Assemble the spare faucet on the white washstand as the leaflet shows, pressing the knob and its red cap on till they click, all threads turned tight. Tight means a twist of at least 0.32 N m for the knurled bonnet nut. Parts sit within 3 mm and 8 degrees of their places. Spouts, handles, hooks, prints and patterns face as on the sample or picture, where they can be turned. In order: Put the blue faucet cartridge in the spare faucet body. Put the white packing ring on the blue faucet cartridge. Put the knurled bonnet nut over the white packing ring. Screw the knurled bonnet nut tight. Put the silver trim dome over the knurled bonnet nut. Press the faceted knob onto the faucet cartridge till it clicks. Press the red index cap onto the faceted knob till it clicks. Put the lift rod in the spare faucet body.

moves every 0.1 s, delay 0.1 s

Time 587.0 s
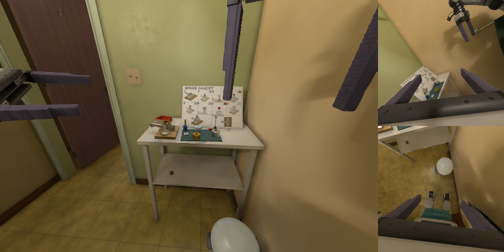C523 R531510295500600500590500457128e560478236 L434511331592507538533539414128e380577281 E525523

hold
B500500503
B501500512
B502500525
L499500500 B503500538
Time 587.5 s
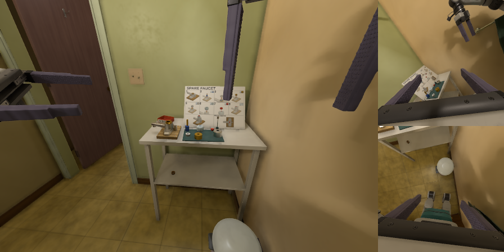C523 R531510295500600500590500457128e560478235 L434511331592507538533539414128e381577282 E525523

R499500500 B504500548
R499500500 L499500499 B504500557
B505500565
R499500500 L499500500 B505501571
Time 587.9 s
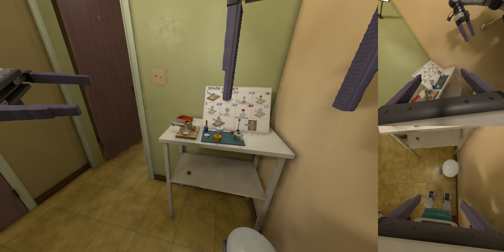C523 R530510295500600500590500457128e560478234 L434511331592507538533539414128e382577284 E525523

B506501575
L499500500 B506500577
B506500576
B505500573
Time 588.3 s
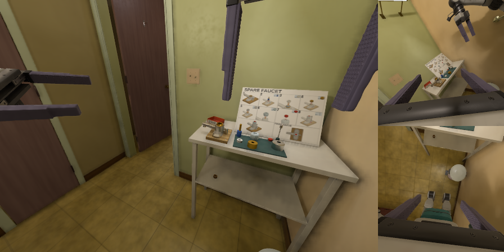C523 R530510295500600500590500457128e560478234 L433511331592507538533539414128e382577284 E525523

B505501568
B504501562
L501500500 B504500554
L501500500 B503500544
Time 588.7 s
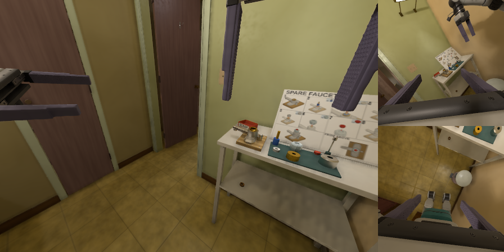C523 R530510295500600500590500457128e560478235 L433511331592507538533539414128e382577283 E525523

B503500532
L501500501 B502500520
R501500500
L502500500 B509500501
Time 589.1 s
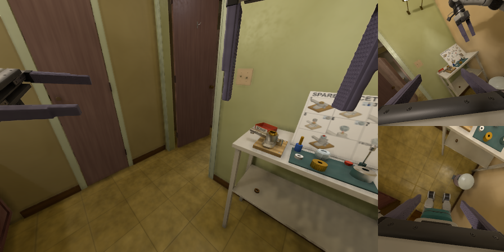C523 R530510295500600500590500457128e559478236 L434511331592507538533539414128e381577281 E525523

B523500499
B539500500
B550500500
B553500501
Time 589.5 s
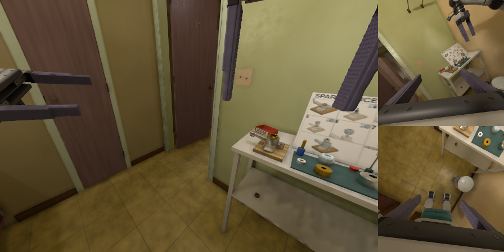C523 R531510295500600500590500457128e559478234 L434511331592507538533539414128e379577279 E525523

B550500501
B540500500
B526500500
B510500499
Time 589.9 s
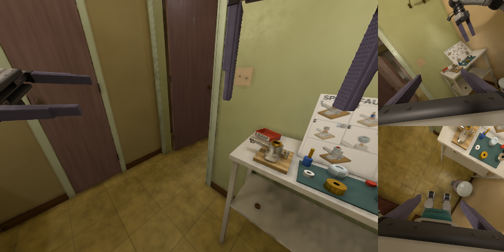C523 R531510295500600500590500457128e559478234 L434511331592507538533539414128e379577279 E525523

B501500494
B500500484
B504500473
R502501501 B507500463
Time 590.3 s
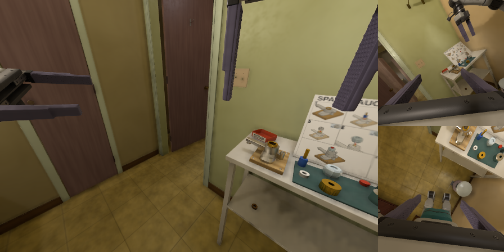C523 R530510295500600500590500457128e559478237 L434511331592507538533539414128e380577280 E525523

L501500501 B509500453
L501500500 B511499445
B512499437
L501500501 B513499431
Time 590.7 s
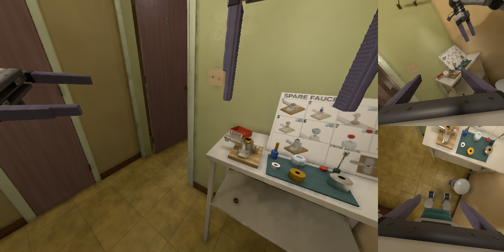C523 R531510295500600500590500457128e559478237 L434511331592507538533539414128e378577278 E525523

R501500500 B513499426
L501500500 B514499423
L501500500 B514499422
B514499421
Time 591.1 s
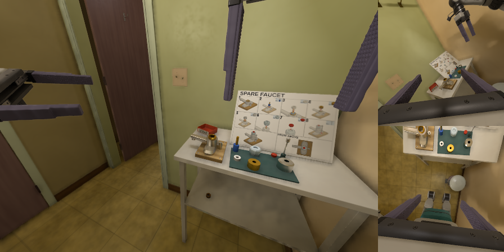C523 R531510295500600500590500457128e559478237 L435511331592507538532539414128e378577277 E525523

B514499422
B514499425
B513499429
B511500434
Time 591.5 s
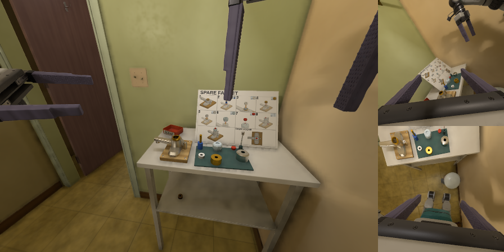C523 R531510295500600500590500457128e559478237 L435511331592507538532539414128e378577277 E525523

B510500441
B509500449
B508499458
L499500499 B506499468
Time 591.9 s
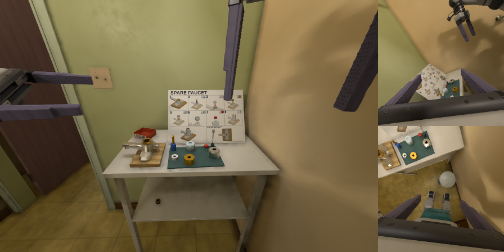C523 R531510295500600500590500457128e559478237 L435511331592507538532539414128e379577279 E525523

B504500479
B502500489
R498500500 L498500500
hold
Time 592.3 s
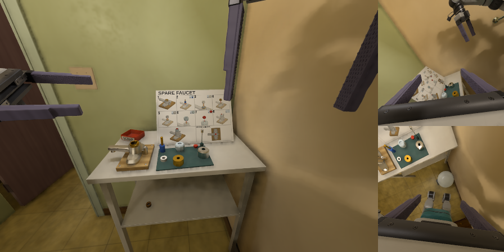C523 R531510295500600500590500457128e560478236 L434511331592507538533539414128e380577281 E525523

hold
hold
hold
hold
R500496500e500496500 L500496500e500496500
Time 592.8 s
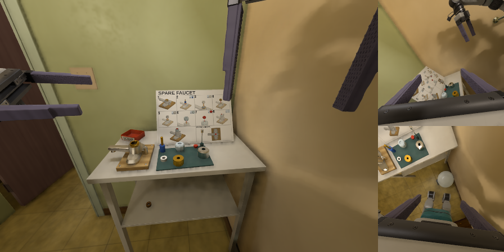C523 R531510295500600500590500457128e560478236 L434511331592507538533539414128e380577281 E525523

R500490500e500490500 L500490500e500490500
R500484500e500483500 L500484500e500484500
R500479500e499480501 L500479500e500479500
R500474500e495478501 L500474500e498474501
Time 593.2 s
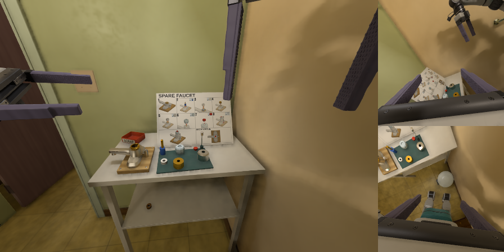C523 R531509295500600500590500457128e560479236 L434511331592507538533539414128e380578281 E525523

R500474500e494478499 L500474500e498475501
R500477500e498479499 L500478500e500478500
R500480500e501479500 L500480500e501480500
R500481500e502480500 L500480500e501480500
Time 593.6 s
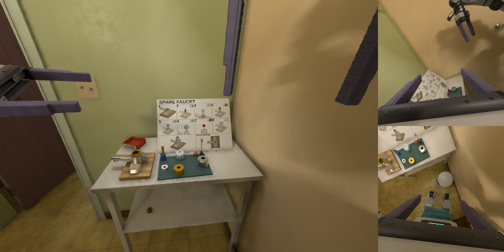C523 R531508295500600500590500457128e558479236 L434509331592507538533539414128e380577282 E525523

R500480500e500480500 L500480500e500480500
R501479500e499480500 L500480500e500480500
R500480500e501480500 L500480500e500480500
R500480500e500479500 L500480500e500480500
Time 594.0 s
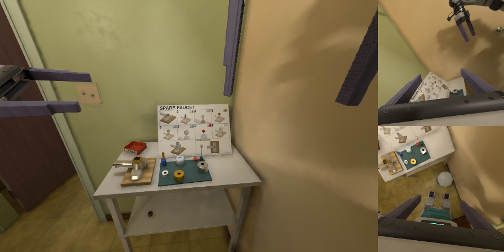C523 R531508295500600500590500457128e558479236 L434509331592507538533539414128e380577282 E525523

R500480500e500479500 L500480500e500480500
R500479500e500479500 L500480500e500480500
R500480500e501480500 L500480500e500480500
R500482500e504481501 L500482500e501482499
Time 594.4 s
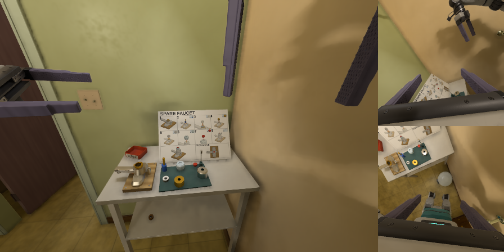C523 R531508295500600500590500457128e558479236 L434510331592507538533539414128e380577282 E525523

R500488500e507481500 L500487500e502487498
R500494500e505489499
Re501497499 L500499500
hold
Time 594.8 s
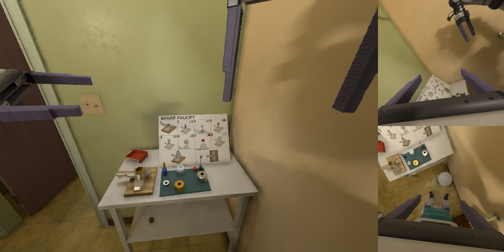C523 R531510295500600500590500457128e560478236 L434512331592507538533539414128e380577281 E525523

hold
hold
R500500500
E512513
E532534
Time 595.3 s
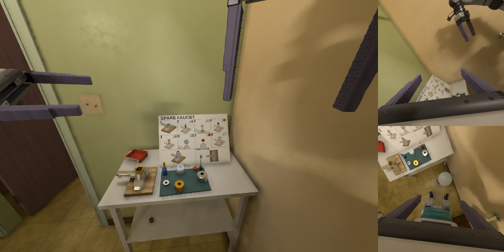C523 R531510295500600500590500457128e560478236 L434511331592507538532539414128e380577281 E525523

E550553
E550554
E534537
hold
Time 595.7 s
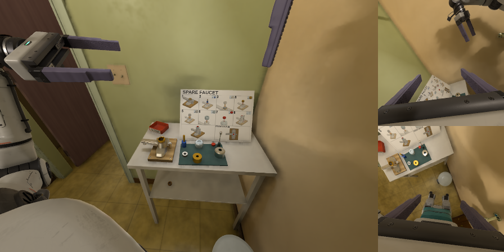C534 R543505290500600500581500442128e561473226 L454507343598507521516539409128e392573303 E536535

hold
hold
hold
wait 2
L503505503499499500500
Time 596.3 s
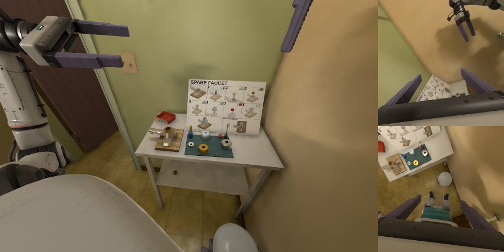C537 R545504288500600500579500439128e561473224 L458506344598507517513539409128e395572307 E538537

L506513507498497501500
L512525515496495502500
L517534520495493502500
L520541524494491502500
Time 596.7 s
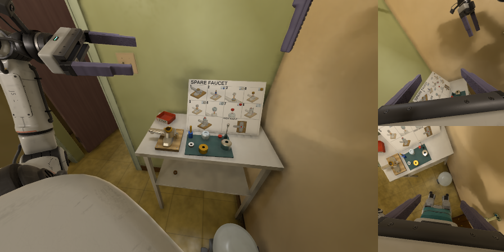C537 R545504288500600500579500439128e561473224 L462514349597509522517535408128e396575306 E538537

L521544526493491503500
L522544526493491503500
L522543525494491503500
L520539523494491503500
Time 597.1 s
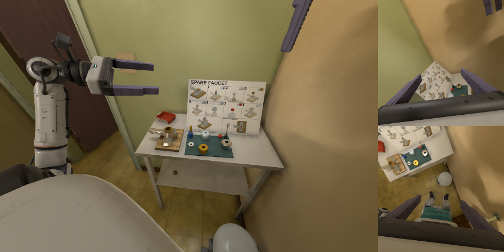C537 R545504288500600500579500439128e560473224 L472532360593516534529527408128e399585300 E538537

L518533520494492502500
L514526517493490503500
L511521514492488504500
L509519512491487504500
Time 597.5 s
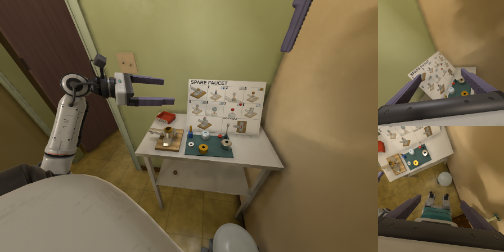C537 R545504288500600500579500439128e560473224 L479546369586524544541519411128e399588296 E538537

L508518512490486504500
L508518512489485504500
L509518512489486504500
L509518511490486504500
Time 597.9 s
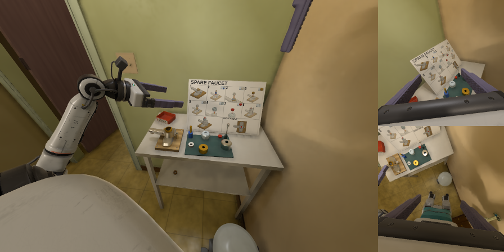C537 R545504288500600500579500439128e560473224 L483554374574536557558509419128e396584297 E538537

L509518511490485504500
L509517511489485504500
L509517511489486504460
L510516510490487504460e494453523
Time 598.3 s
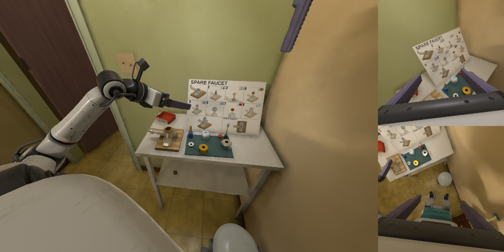C537 R545504288500600500579500439128e560473224 L487562379558550564574501433128e394573305 E538537

L509516508490487504460e493433522
L502514508492488503460e501455517
L500511507494490502460e514499515
L506509504494493501460e523520517
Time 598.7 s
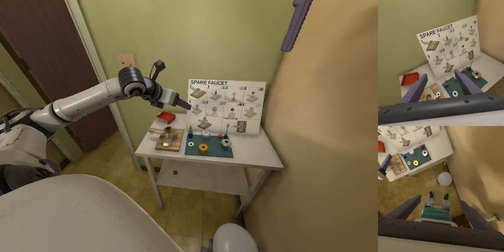C537 R545504288500600500579500439128e560473224 L489568383542561567585498448086e392551314 E538537

L508508504495494502460e525516517
L507510505494492503481e530517518
L508514507491488503500
L510517508489486504500
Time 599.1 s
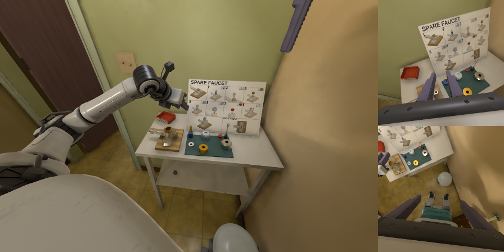C537 R545504288500600500579500439128e560473224 L492573385532569565591496459035e404559322 E538537

L510518508489486504500
L509518507490486504500e539505515
L507518506490486504500e533498513
L507519506491487504500e527494511
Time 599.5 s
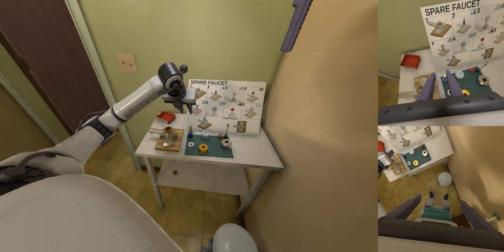C537 R545504288500600500579500439128e560473224 L496581388514580558598497480035e423565330 E538537

L508521506493489503500e521493508
L507524505495493502500e512493505
L506527505e501497501
L504524504e497502499
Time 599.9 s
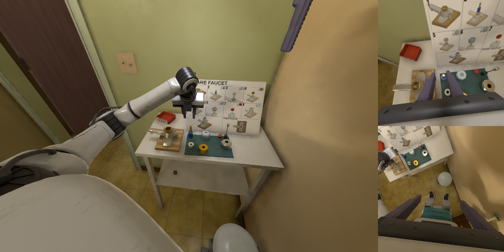C537 R545504288500600500579500439128e560473224 L499590391503586550600500494035e432562334 E538537

L502518501e496504498
L501512500
L500508500
L500505500
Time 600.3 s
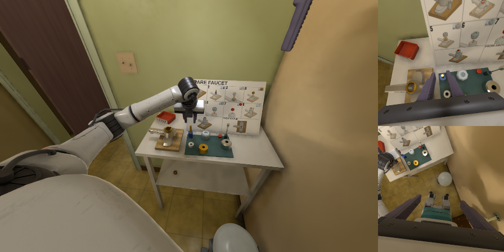C537 R545504288500600500579500439128e560473224 L500597392503586551600500494035e431563333 E538537

hold
hold
L500500500
L501504503
L503509505500499500500
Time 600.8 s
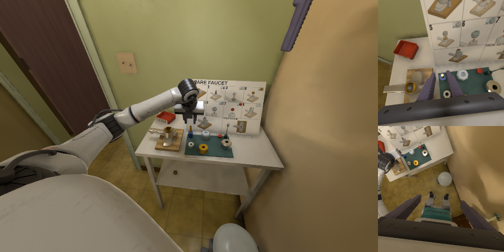C537 R545504288500600500579500439128e560473224 L500599392503586551600500494035e431564333 E538537

L503518504
L502525503
L500526501
L499522500
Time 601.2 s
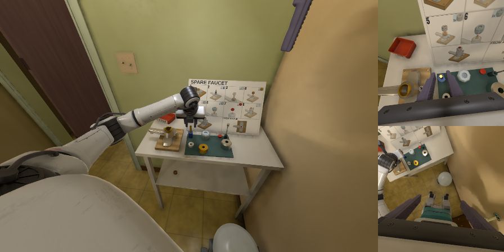C537 R545504288500600500579500439128e560473224 L501607393503586550600500494035e431566332 E538537

L500514500
L500508500
L500504500
hold
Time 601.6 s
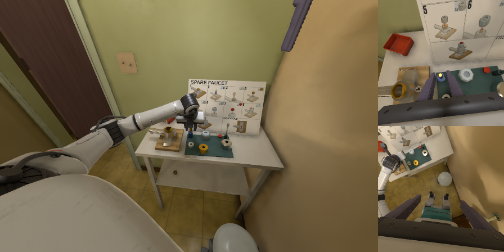C537 R545504288500600500579500439128e560473224 L501613393503586551600500495035e431568331 E538537

hold
L500500500500500500465
hold
hold
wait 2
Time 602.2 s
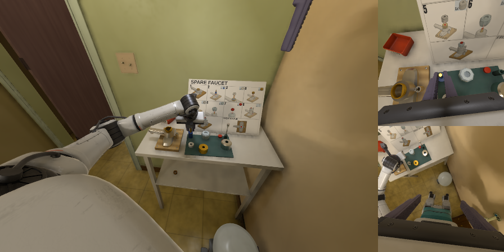C537 R545504288500600500579500439128e560473224 L501613393503586551600500495011e431568331 E538537

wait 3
L500494500
L500486500500501500500
L497474499500504500500
L494465499500506500500
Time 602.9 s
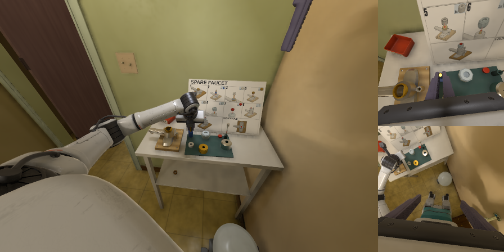C537 R545504288500600500579500439128e560473224 L501610393503586551600500494010e431568331 E538537

L484461498500508500500
L473463496500509500500
L464471494499510500500
L458479494499511500500
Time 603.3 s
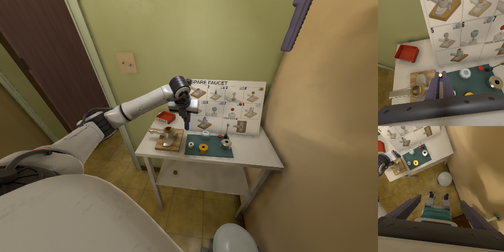C537 R545504288500600500579500439128e560473224 L494594392509586551598500483010e422560331 E538537

L458484494500512500500
L461488494500512500500
L469496495499509500500
L479503496499505500500
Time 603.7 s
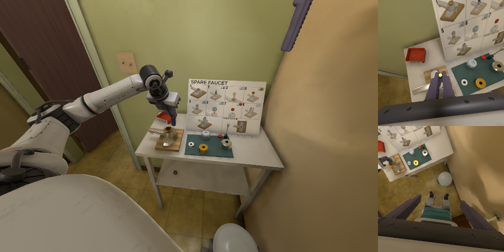C537 R545504288500600500579500439128e560473224 L476587389518586548594500466010e401550322 E538537

L489508498500502501500
L496509500
L500509500500500500500
L500507500
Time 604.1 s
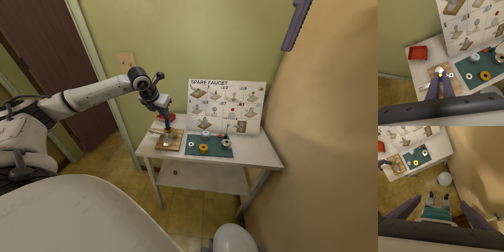C537 R545504288500600500579500439128e560473224 L470589388520586547592500461010e395544317 E538537

L500504500
hold
hold
hold
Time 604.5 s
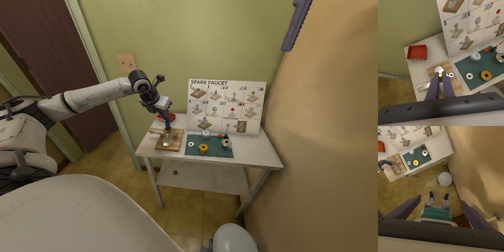C537 R545504288500600500579500439128e560473224 L471591388520586547592500461010e394544317 E538537

hold
L500501501
L500503501
L500505500
L500505500
L500505500
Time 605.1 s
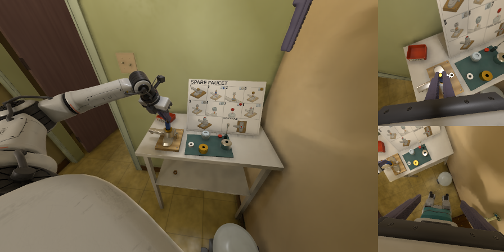C537 R545504288500600500579500439128e560473224 L471592389520586547592500461010e394545317 E538537

L499505500
L499505500
L500505500
L500507500
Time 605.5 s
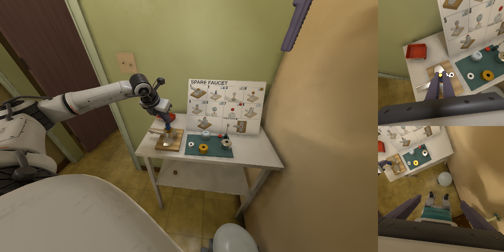C537 R545504288500600500579500439128e560473224 L470594389520586547592500461010e394544317 E538537

L500510500
L500512500
L500513500
L500514500
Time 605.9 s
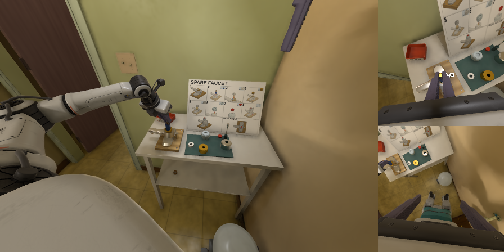C537 R545504288500600500579500439128e560473225 L470595389520586548592500461010e394544317 E538537

L500515500
L500515500
L500515500
L500515500
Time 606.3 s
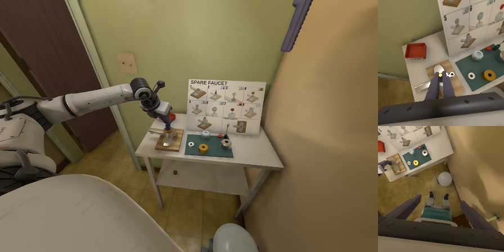C537 R545504288500600500579500439128e560473225 L470597389520585548592500461010e394544317 E538537

L500516500
L500516500
L500515500
L500515500
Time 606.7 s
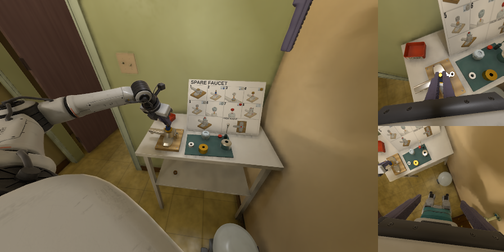C537 R545504288500600500579500439128e560473225 L470599389520585548592500461010e393544317 E538537

L500515500
L500515500
L500515500
L500516500
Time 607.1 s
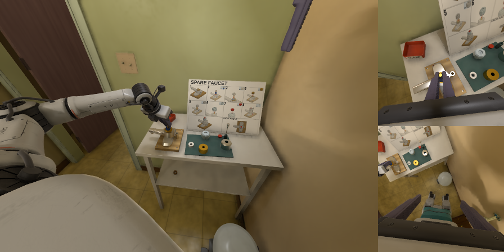C537 R545504288500600500579500439128e560473225 L470602389520585548592500461010e393545317 E538537

L500516500
L500516500
L500519500
L500502502500500500500
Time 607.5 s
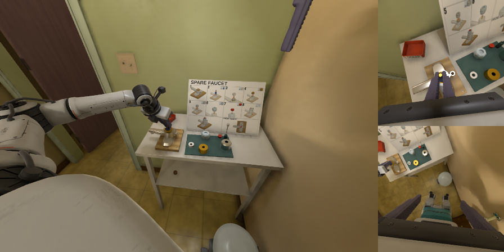C536 R545504288500600500579500439128e560473225 L470603389520585548592500461010e394545317 E538537

L500502501499500500500
hold
hold
hold
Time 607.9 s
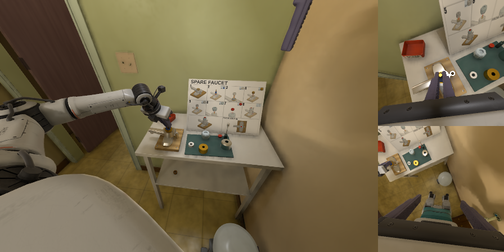C537 R545504288500600500579500439128e560473224 L470602389520586547592500461010e394545316 E538537

hold
L500500500
hold
hold
hold
